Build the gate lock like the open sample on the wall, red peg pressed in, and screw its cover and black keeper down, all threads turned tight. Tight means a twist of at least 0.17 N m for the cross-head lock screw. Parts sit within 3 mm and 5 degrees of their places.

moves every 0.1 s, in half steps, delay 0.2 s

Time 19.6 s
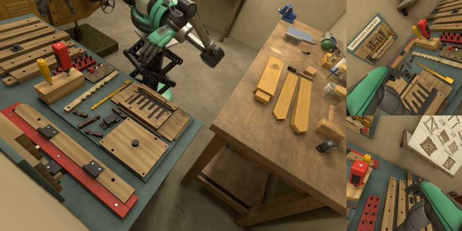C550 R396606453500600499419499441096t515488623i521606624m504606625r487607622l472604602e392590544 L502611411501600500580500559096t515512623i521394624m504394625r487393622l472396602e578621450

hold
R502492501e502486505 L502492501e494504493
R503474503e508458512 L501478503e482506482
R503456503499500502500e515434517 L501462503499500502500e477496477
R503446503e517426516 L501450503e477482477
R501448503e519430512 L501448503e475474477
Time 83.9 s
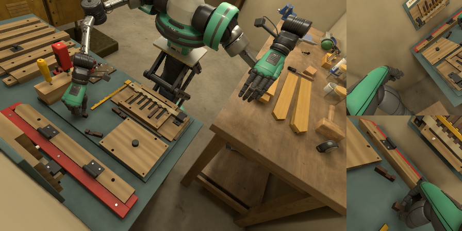C550 R433666368500600498476498403002t515533624i516558625m506544566r490541558l479540553e427609476 L588592365501600500554500584096t515512623i521394624m504394625r487393622l472396602e637613416

R500470500
R501468498
R500476500m500500499r500502499l500501499
hold
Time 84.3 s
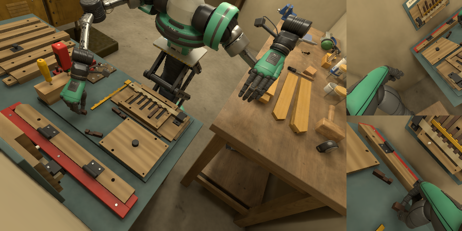C550 R433660368500600498476498403003t515534624i516558625m506545564r490542556l479541552e426606477 L588592365501600500554500584096t515512623i521394624m504394625r487393622l472396602e637613416

hold
hold
R509476504500508500500
R518450508500516500500
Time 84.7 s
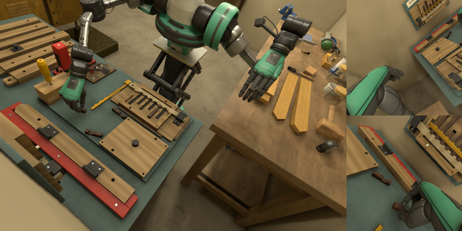C550 R434658368500600498475499403003t515534624i516558625m506545563r490543556l478542551e426606477 L587592365501600500554500584096t515512623i521394624m504394625r487393622l472396602e637613416

R526426511502522501500
R533414514502528501500e496462490
R539412516502532501500e500458485
R540422519502536501500
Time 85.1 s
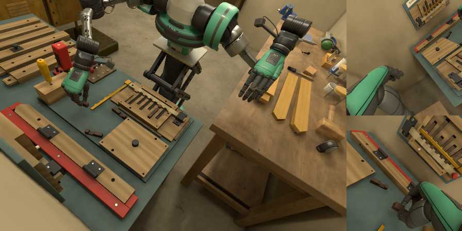C550 R439644370500600498460498408003t515534624i516558625m506545563r490543556l478542551e424600476 L588592365501600500554500584096t515512623i521394624m504394625r487393622l472396602e637613416

R542440518502538501500
R542460519502536501500
R542474519500536500500
R542480519500538500500
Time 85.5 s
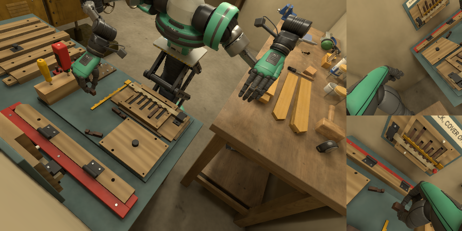C550 R448631374500600499437499422003t515534624i516558625m506545563r490543556l478542551e426595471 L588592365501600500554500584096t515512623i521394624m504394625r487393622l472396602e637613416

R544488520502538501500
R542492519502536501500
R542496519502536501500e529496467
R542498519501536498500e529486467
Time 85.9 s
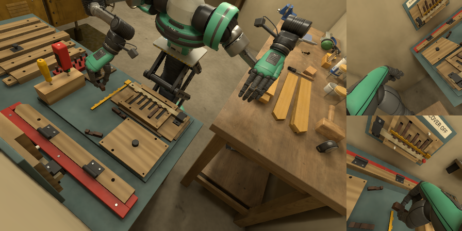C550 R457628379499600498418499443003t515534624i516558625m506545563r490543556l478542551e431594465 L588592365501600500554500584096t515512623i521394624m504394625r487393622l472396602e637613416

R542500519501536498500e526470469
R541498521502536501500e527462470
R539498521502538501500e532462470
R540498519500538500500e533464473
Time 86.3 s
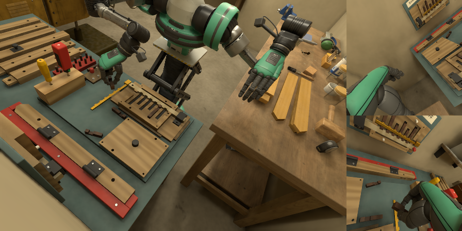C550 R466628383499600499405499468003t515534624i516558625m506545563r490543556l478542551e437589458 L588593365501600500554500584096t515512623i521394624m504394625r487393622l472396602e637613416

R540502519500536500500e535462473
R542504519500536500500e535456478
R539508521500538500500e540458477
R539514521501538498500e539468479
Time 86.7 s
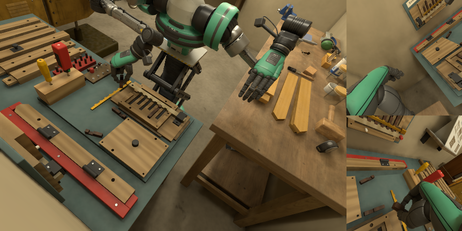C550 R475629387499600499400499495003t515534624i516558625m506545563r490543556l478542551e445581452 L588592365501600500554500584096t515512623i521394624m504394625r487393622l472396602e637613416

R542520519501536498500e539482479
R540528519500536500500e539492479
R540542519500536500500e536510480
R540558519501536498500e534530480
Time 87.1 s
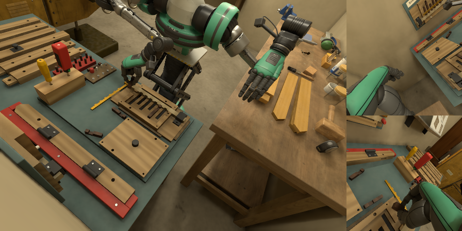C550 R484634392499600499403499524003t515534624i516558625m506545563r490543556l478542551e453576448 L588593365501600500554500584096t515512623i521394624m504394625r487393622l472396602e637613416

R536572517499536497500e528542484
R532578516499532497500e525560487
R525568513501524498500e518564492
R517554507501518498500e515552495
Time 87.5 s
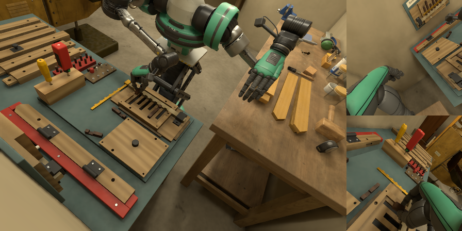C550 R492649395500600499412501548003t515534624i516558625m506545563r490543556l478542551e460585444 L588592365501600500554500584096t515512623i521394624m504394625r487393622l472396602e637613416

R509538504e507534499
R501522503e502520501
R499508502
hold
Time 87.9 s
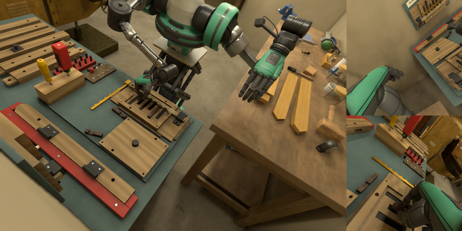C550 R495658396501600499417501555003t515534624i516558625m506545563r490543556l478542551e462594444 L588592365501600500554500584096t515512623i521394624m504394625r487393622l472396602e637613416

R499500502
hold
R500500500
R501504498
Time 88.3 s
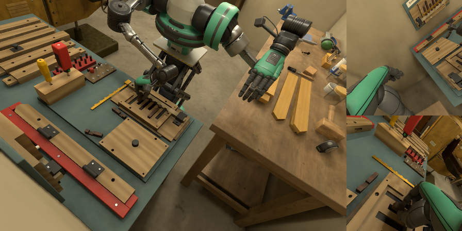C550 R494658397501600499417501555003t515534624i516558625m506545563r490543556l478542551e462594444 L588593365501600500554500584096t515512623i521394624m504394625r487393622l472396602e637613416

R502510496499502502500
R503512499
R502512501e498514504
R499510502e497516503
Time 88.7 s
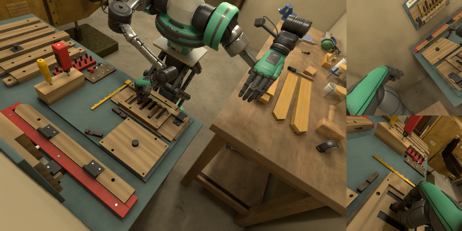C550 R495660396500600499417501556003t515534624i516558625m506545563r490543556l478542551e463595444 L588593365501600500554500584096t515512623i521394624m504394625r487393622l472396602e637613416

R499510502e499512502
R498510504e497508503
R498508506
R498506506501498498500
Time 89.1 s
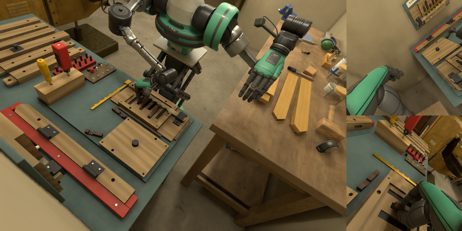C550 R495662396500600499417501556003t515534624i516558625m506545563r490543556l478542551e463598444 L588592365501600500554500584096t515512623i521394624m504394625r487393622l472396602e637613416

hold
hold
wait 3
R500498504
R501498507502500501500
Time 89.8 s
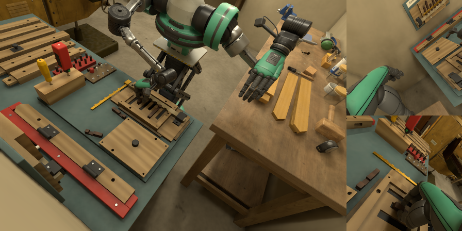C550 R494663397501600499417501555003t516533624i516558625m506545563r490543556l478542551e462598444 L588593365501600500554500584096t515512623i521394624m504394625r487393622l472396602e637613416

hold
hold
hold
Rt501505499i501496499
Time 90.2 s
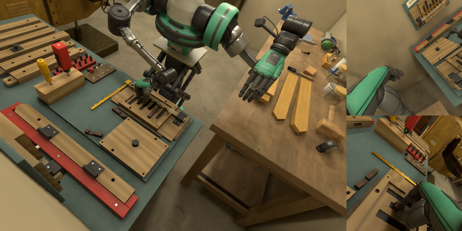C550 R495663398501600500417501555003t516533624i516557625m506545563r490543556l478542551e462598444 L588593365501600500554500584096t515512623i521394624m504394625r487393622l472396602e637613416

Rt499500500i500499500
Rt500499500i500501500
Rt500499500i500502500
Rt500499500i500503500
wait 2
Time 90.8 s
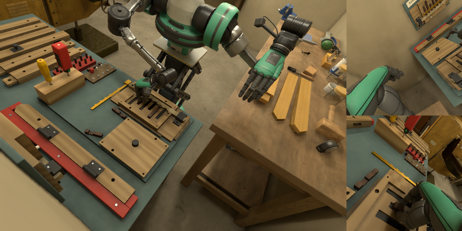C550 R495663398500600500417501555006t516531624i516559625m506545563r490543556l478542551e462598444 L588592365501600500554500584096t515512623i521394624m504394625r487393622l472396602e637613416

hold
hold
hold
R501494498
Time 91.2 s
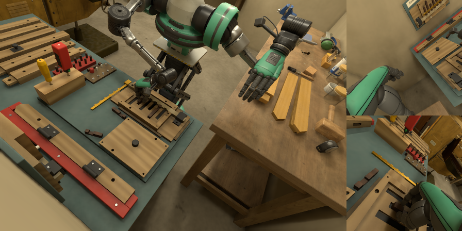C550 R495663398500600500417501555008t516530624i516561625m506545563r490543556l478542551e462598444 L588592365501600500554500584096t515512623i521394624m504394625r487393622l472396602e637613416

R500484496e501484498
R500482496i499502500m500499503r500498502l500499502e501482498
R501490498m500500504r500499504l500499503
Rt499500500i499502500m500497505r500498507l501497504
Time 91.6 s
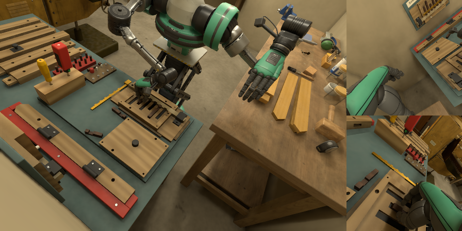C550 R495660397501600500417501555008t516530624i516561625m506544564r490543556l478541551e462596444 L588592365501600500554500584096t515512623i521394624m504394625r487393622l472396602e637613416

Rm500499507l501499505
Rm500500505r500500504
Rm500501504r500500502l500500503
Rr500500502
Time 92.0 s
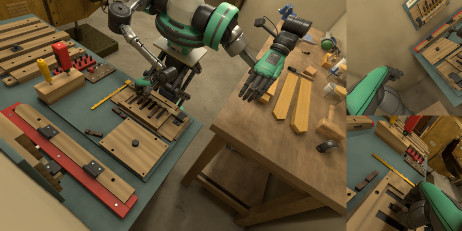C550 R495660397501600500417501555008t515530624i515564625m506542570r490541563l479539556e462596444 L588593365501600500554500584096t515512623i521394624m504394625r487393622l472396602e637613416

R497494503t500494500i500506500m500500502l500500502
R493484506501498498500t500489500i500511500r500500501e488484502
R503478508501494498500t500484500i500515500r500499501e500442496
R506476511503494499500i500511500e527372492
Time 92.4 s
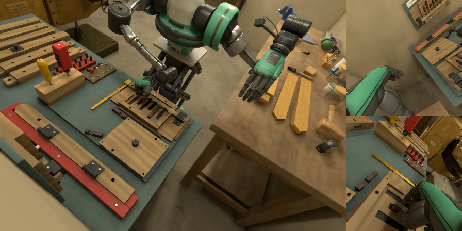C550 R494659398501600500416501555013t515527624i515567625m506543573r490541565l478539559e461594444 L588593365501600500554500584096t515512623i521394624m504394625r487393622l472396602e637613416

R480472518502502501500e527354503
R447460523t500498500e476414520
R430462512500504500500e435492525
R425482473e446538515
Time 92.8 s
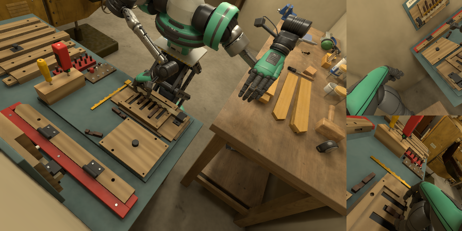C550 R492654401500600500416500554033t515513624i515580625m506543574r490540566l478539559e462571445 L588593365501600500554500584096t515512623i521394624m504394625r487393622l472396602e637613416

R428504438502502501500e478562502
R442520422e507576488
R456530423e528574484
R468536437499502502500e539566484
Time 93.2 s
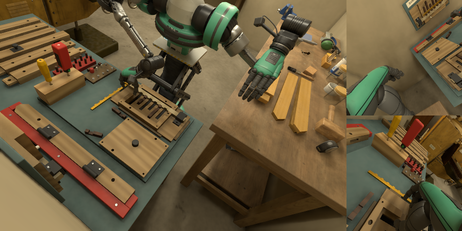C550 R476651393501600501417500555033t515513624i515580625m506543574r490540566l478539559e455582446 L587592365501600499554500584096t515512623i521394624m504394625r487393622l472396602e637613416

R477536451e540554488
R485532468e534544490
R491520479e523528497
R498508490
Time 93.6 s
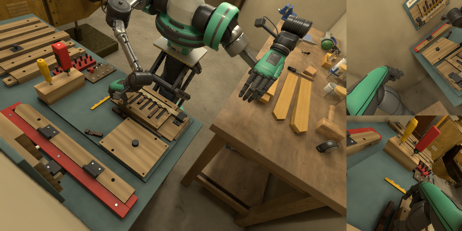C550 R469659380501600502417500556033t515513624i515580625m506543574r490540566l478539559e464594443 L588593365501600500554500584096t515512623i521394624m504394625r487393622l472396602e637614416

hold
hold
hold
R498482499
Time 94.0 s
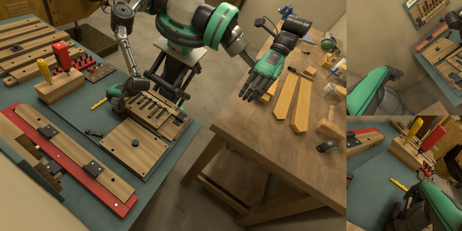C550 R469660379500600501417500556033t515513624i515580625m506543574r490540566l478539559e465596443 L588592365501600500554500584096t515512623i521394624m504394625r487393622l472396602e637613416

R498460499
R500438500
R501426498
R499430497e499452497
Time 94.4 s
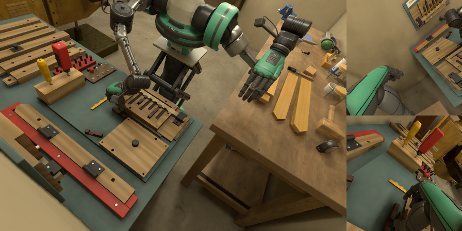C550 R468654379500600501417500556033t515513624i515580625m506543574r490540566l478539559e463592443 L588593365501600500554500584096t515512623i521394624m504394625r487393622l472396602e637613416

R500442500e500448500
R500458500e503460499
R500472500
R500486500
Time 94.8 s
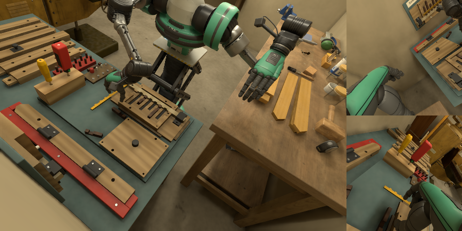C550 R468640378500600501417500556033t515513624i515580625m506543574r490540566l478539559e463582443 L588592365501600500554500584096t515512623i521394624m504394625r487393622l472396602e637613416

R500494500
hold
hold
R499520502
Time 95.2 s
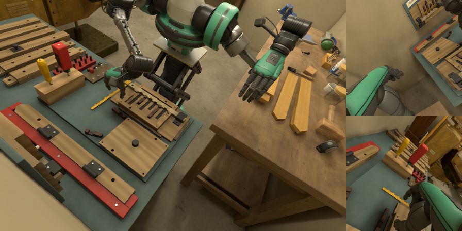C550 R468638378500600501417500556033t515513624i515580625m506543574r490540566l478539559e463581443 L588593365501600500554500584096t515512623i521394624m504394625r487393622l472396602e637613416

R499544502e498532499
R500568504497502501500e496546500
R500580504e497556503
R500582506
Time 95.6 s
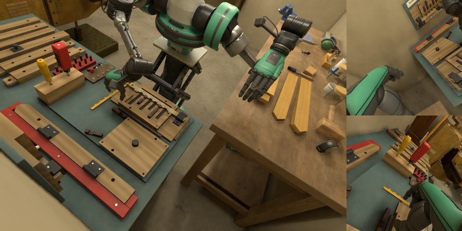C550 R468644379500600501417500556033t515513624i515580625m506543574r490540566l478539559e463587443 L588592365501600500554500584096t515512623i521394624m504394625r487393622l472396602e637613416

R500576504497500501500
R501560503e507544505
R501546503
R501530503
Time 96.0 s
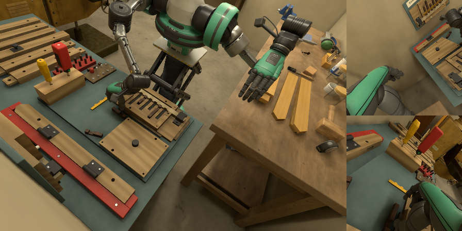C550 R468661379499600499418500557033t515513624i515580625m506543574r490540566l478539559e464598444 L588592365501600500554500584096t515512623i521394624m504394625r487393622l472396602e637613416

R501516503
R500506500
hold
hold
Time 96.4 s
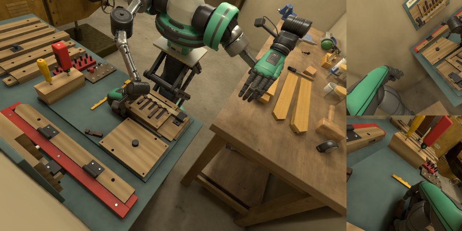C550 R468667380499600499418500557033t514513624i515580625m506543574r490540566l478539559e465601444 L588592365501600500554500584096t515512623i521394624m504394625r487393622l472396602e637613416

Rt501500500
Rt501503500i500497500
Rt501505500i500495500
Ri500495500
Rt500505500i500495500
Ri499500500
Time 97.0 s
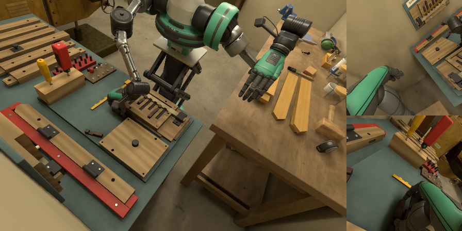C550 R469667380500600499418501557030t515515624i515577625m506543574r490540566l478539559e464601444 L588592365501600500554500584096t515512623i521394624m504394625r487393622l472396602e637613416

Rt500504500i500501500
Ri501495499
Rt501508499i501490499m500501498r500501498l501500498
Rt501512498i501487498m500500497r500500497
Rm500500497r500500497l501500497
Rt501512498i501488498m500500497r500500497
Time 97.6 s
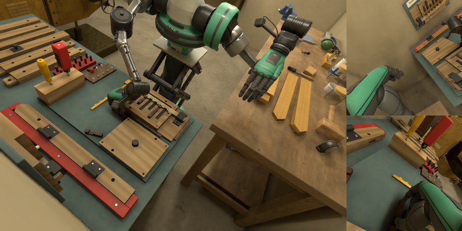C550 R468667380500600498418501557026t515518624i515574625m506544572r490540564l479539558e464601444 L588592365501600500554500584096t515512623i521394624m504394625r487393622l472396602e637613416

Rm500500497r500500497l501500498
Rm500500497r500500497l500500498
hold
R499500502m500500497r500501497l500500498
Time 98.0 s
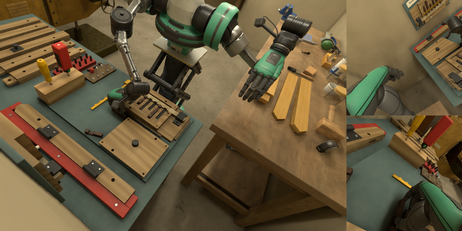C550 R468667380500600499418501557026t515518624i515574625m507543567r490540560l479539555e464601444 L588592365501600500554500584096t515512623i521394624m504394625r487393622l472396602e637613416

R499494502
R499486502m500500497r500501498l500501498
R500476500
R500470500500502500500m500501498r499501498
R500468500l500501499
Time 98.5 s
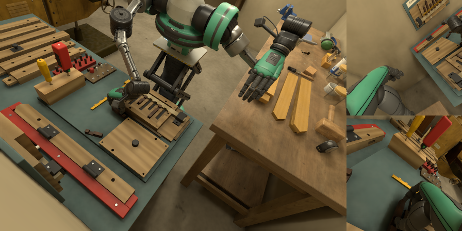C550 R468664380499600499418500557026t515518624i515574625m507543564r490541557l479540552e463600444 L588593365501600500554500584096t515512623i521394624m504394625r487393622l472396602e637613416

R498472499
R498482499r500502499l500501499
R500494500
hold
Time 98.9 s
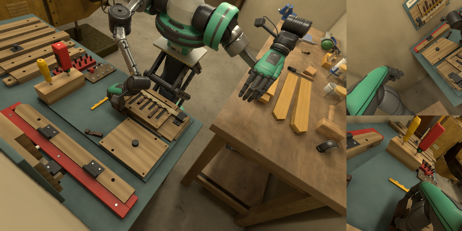C550 R468659380499600499418500557026t515518624i515574625m507544563r490542556l478541551e462597444 L588592365501600500554500584096t515512623i521394624m504394625r487393622l472396602e637613416

hold
R493502497498498499500
R483506493
R474510489496500498500
